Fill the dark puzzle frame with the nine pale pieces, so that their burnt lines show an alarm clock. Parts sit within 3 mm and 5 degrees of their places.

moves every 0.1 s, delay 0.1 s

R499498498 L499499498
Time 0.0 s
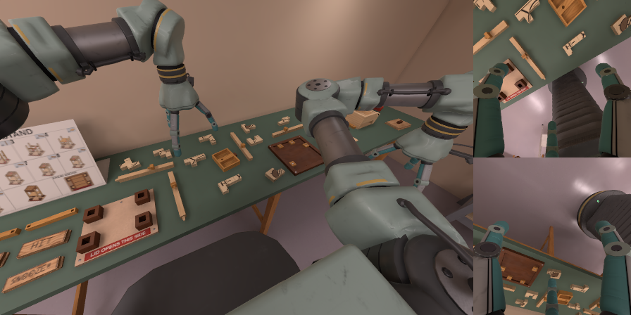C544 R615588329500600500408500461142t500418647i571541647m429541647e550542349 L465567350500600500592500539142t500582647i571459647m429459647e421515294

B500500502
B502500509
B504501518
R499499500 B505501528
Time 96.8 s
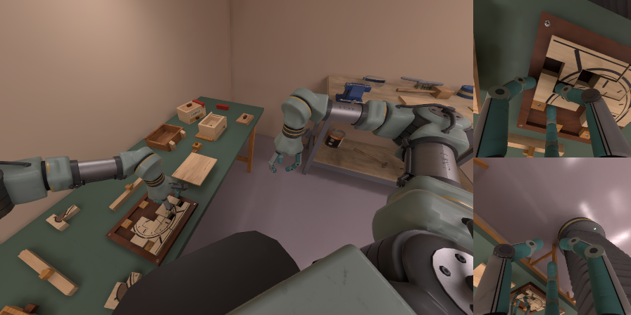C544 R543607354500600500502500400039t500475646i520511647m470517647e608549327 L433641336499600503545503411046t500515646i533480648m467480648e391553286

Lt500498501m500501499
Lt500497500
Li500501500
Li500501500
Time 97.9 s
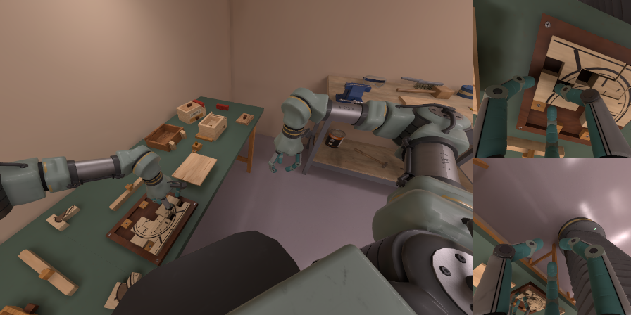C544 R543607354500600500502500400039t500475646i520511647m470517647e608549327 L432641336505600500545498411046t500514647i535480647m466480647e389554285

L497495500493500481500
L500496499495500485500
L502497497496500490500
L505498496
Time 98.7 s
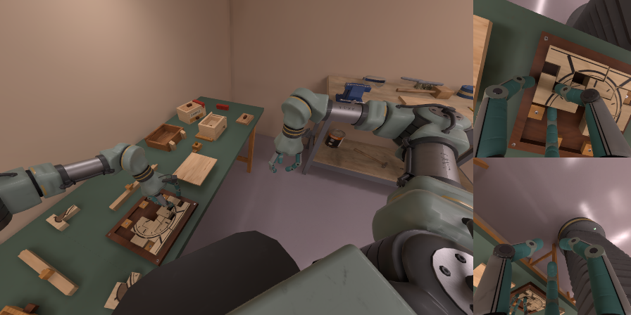C544 R543607354500600500502500400039t500475646i520511647m470517647e608549327 L434639335529595491542478412046t500514647i535480647m466480647e386559282

L506499496
L506499495
L507499495
hold
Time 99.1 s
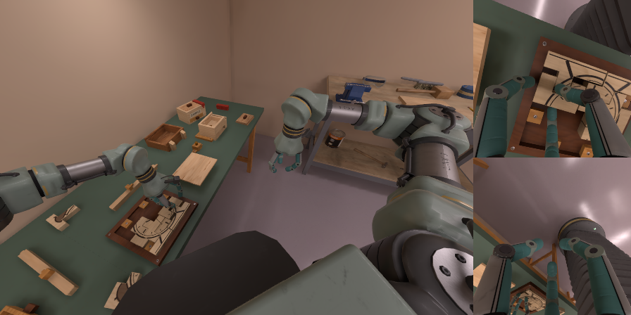C544 R543607354500600500502500400039t500475646i520511647m470517647e608549327 L436639334528595491542479412046t500514647i535480647m466480647e387559282

L503498497
hold
L499498499
hold
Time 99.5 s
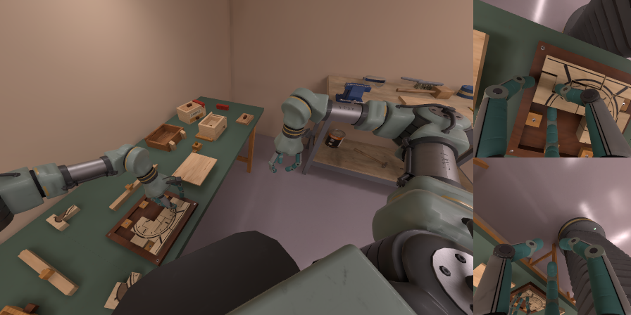C544 R543607354500600500502500400039t500475646i520511647m470517647e608549327 L438639334528595491542479412046t500514647i535480647m466480647e387559282

hold
hold
hold
L500492499
L499483498
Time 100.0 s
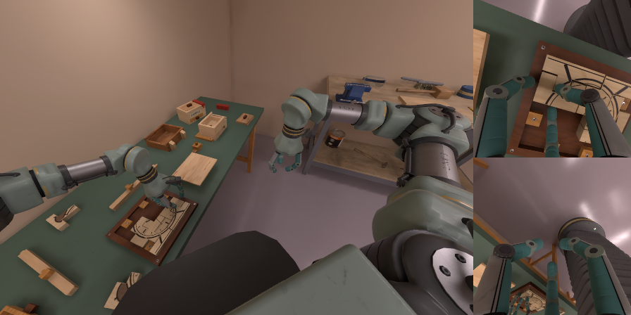C544 R543607354500600500502500400039t500475646i520511647m470517647e608549327 L438639334528595491542479412046t500514647i535480647m466480647e387559282

L493471495501498500500
L485464490501494500500
L476467485501482500500
L469477480501469500500
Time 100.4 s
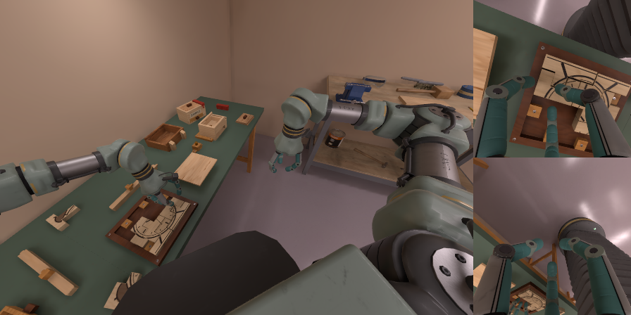C544 R543607354500600500502500400039t500475646i520511647m470517647e608549327 L436632333528596492544480413046t500514647i535480647m466480647e384555280

L465487477502459500500
L464493476503455500500
L464495476503453500500
L464497476503453499500
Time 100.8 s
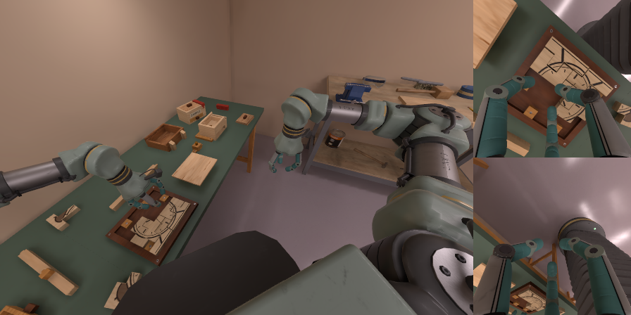C544 R543607354500600500502500400039t500475646i520511647m470517647e608549327 L426627327529596505574481435046t500514647i535480647m466480647e373552266

L465498477503453499500
L465499477503453499500
L465499477503453498500
L464499477504453498500
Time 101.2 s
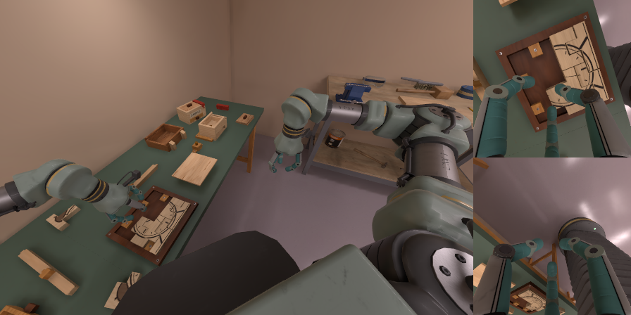C544 R543607354500600500502500400039t500475646i520511647m470517647e608549327 L414626321522595522596482480046t500514647i535480647m466480647e364553250

L464499477504453498500
L465499477504453498500
L465499477504453497500
L465499478504453497500e495504471
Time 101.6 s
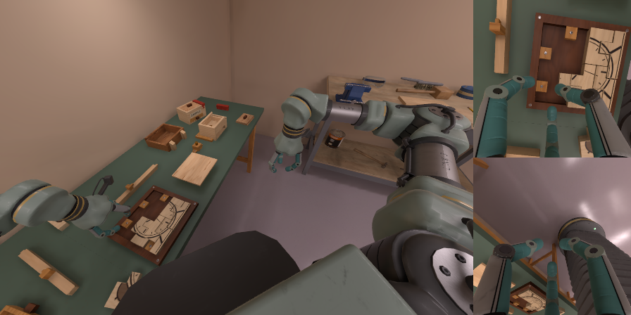C544 R543607355500600500502500400039t500475646i520511647m470517647e608549328 L402626314509594534593480530046t500514647i535480647m466480647e360556236

L465499478504453497500e496502474
L465499478504453497500
L465499478505453496500
L465499478505453496500
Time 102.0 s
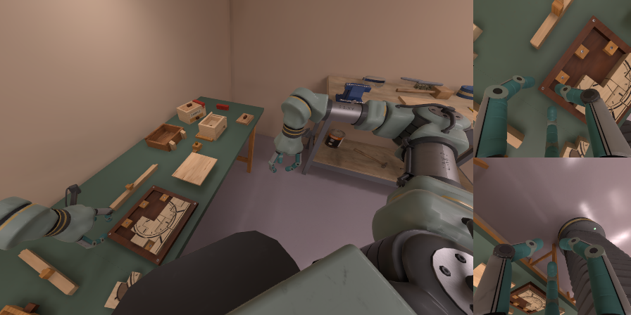C544 R543607355500600500502500400039t500475646i520511647m470517647e608549328 L390626308493592539566475571046t500514647i535480647m466480647e358557226

L465498479505453496500
L465499479505453496500
L465499479505453495500
L465499479505453495500
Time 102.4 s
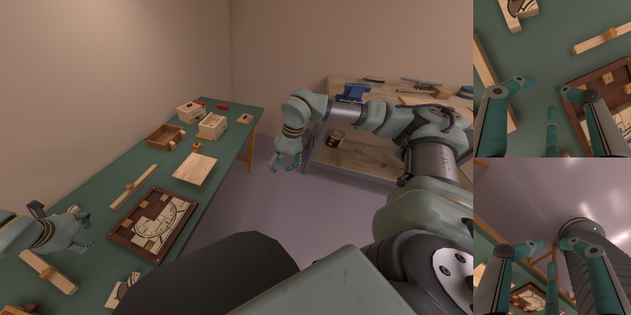C544 R543607355500600500502500400039t500475646i520511647m470517647e608549328 L378626301477591536521468593046t500514647i535480647m466480647e358558220

L464498479506453495500
L464499479506453495500
L464499479506454494500
L464499479506454494500
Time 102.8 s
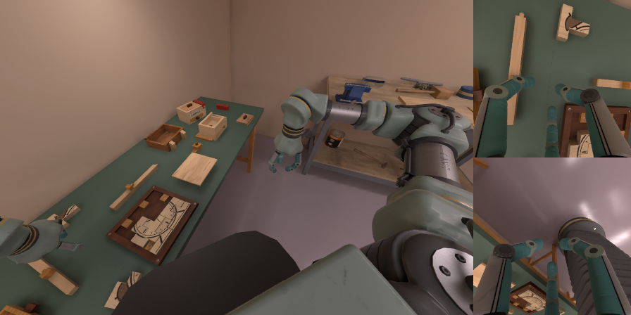C544 R543607355500600500502500400039t500475646i520511647m470517647e608549328 L367626294466590526470463588046t500514647i535480647m466480647e358559215

L464498479506454493500e500497494
L464498480506454493500
L464498480506454493500
L464498480506454493500
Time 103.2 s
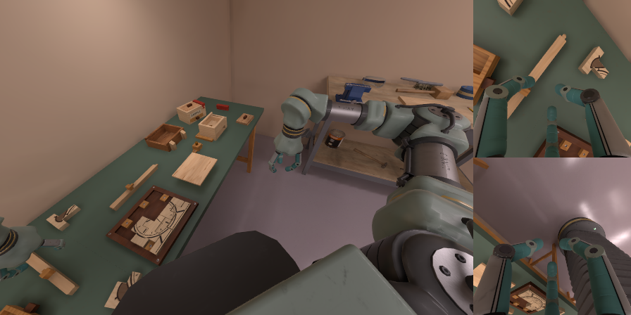C544 R543607355500600500502500400039t500475646i520511647m470517647e608549328 L355626287463592514429462559046t500514647i535480647m466480647e358559212

L464499479506454492500
L463499479507454492500
L463499479507455492500
L463498478507455492500
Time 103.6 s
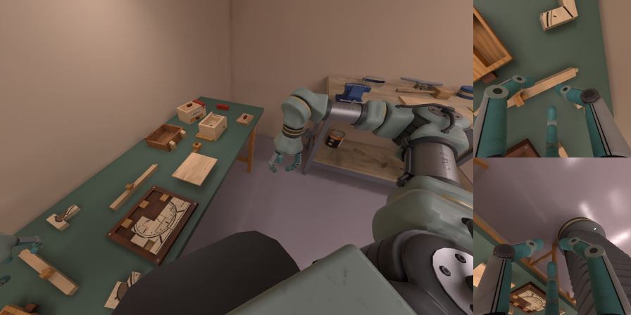C544 R543607355500600500502500400039t500475646i520511647m470517647e608549328 L343626281467594502406467513046t500514647i535480647m466480647e358558210

L463498479507455491500
L463498479507455491500
L463499479507455490500
L463500479507455490500
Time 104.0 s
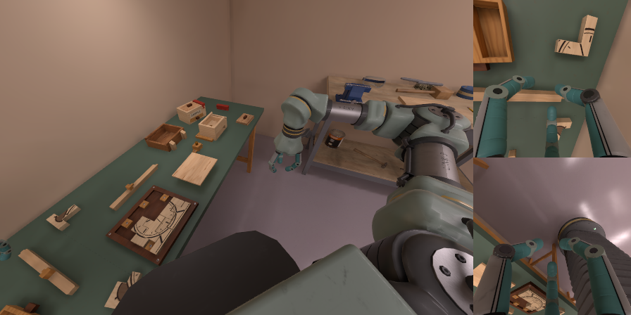C544 R543607355500600500502500400039t500475646i520511647m470517647e608549328 L331626274477597495410477463046t500514647i535480647m466480647e358559208

L463502478508455490500
L464506478508456490500
L466513480507459491500
L471520482506465492500
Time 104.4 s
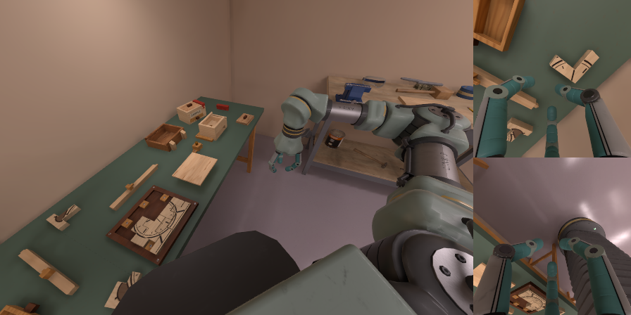C544 R543607355500600500502500400039t500475646i520511647m470517647e608549328 L319627267492600495438491422046t500514647i535480647m466480647e358560208

L480523487504476495500
L489522492
L496515497
hold
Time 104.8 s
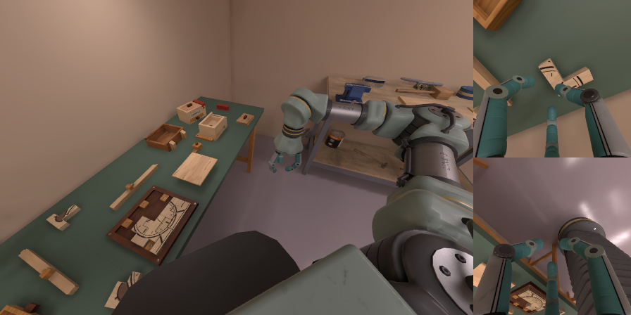C544 R543607355500600500502500400039t500475646i520511647m470517647e609549328 L312634263500600499464499407046t500514647i535480647m466480647e359563211

L501502499
hold
hold
hold
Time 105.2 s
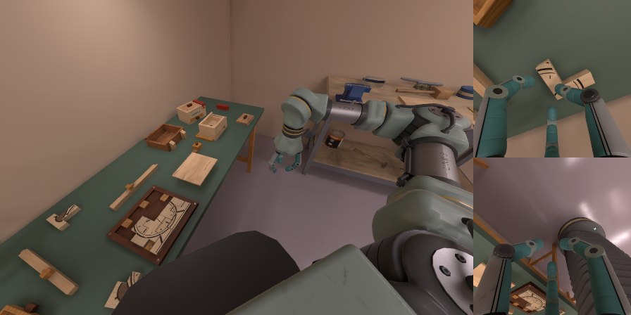C544 R543607355500600500502500400039t500475646i520511647m470517647e608549328 L311637263500600499465499406046t500514647i535480647m466480647e359564212

hold
hold
L502498500
hold
hold
L502498500
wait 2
L501498499
Lt500506499i496502500m503502500
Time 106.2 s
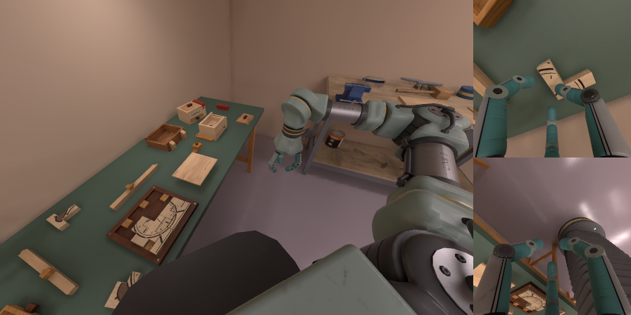C544 R543607355500600500502500400039t500475646i520511647m470517647e608549328 L312637263500600499465499406046t500514647i535480647m466480647e359564212

hold
Lt500506499
Lt500509500
Lt500510501
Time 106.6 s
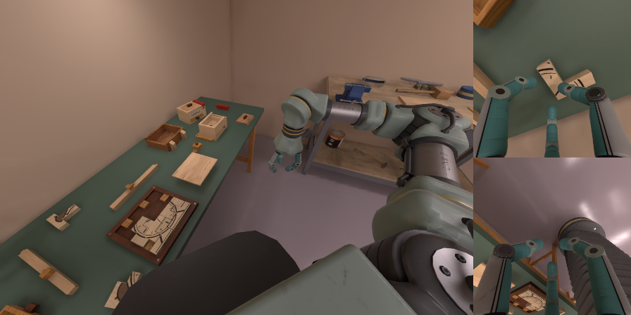C544 R543607355500600500502500400039t500475646i520511647m470517647e608549328 L312637263500600499465499406045t500520646i531482647m468481647e359564212

Lt500511501
Lt500510501
Lt500507500
hold
